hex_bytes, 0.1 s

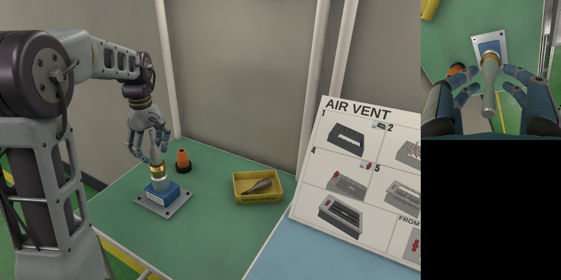R -201 503 714, 1 100 0, -70 1 -72, 44, tips 18 -30 146, 18 30 146, -18 30 147, -18 -29 146. Camera 684, -3 55 83, 100 6 0

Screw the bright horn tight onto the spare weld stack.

7FB8168028007FD686A5E800800800800800800800800800800800800
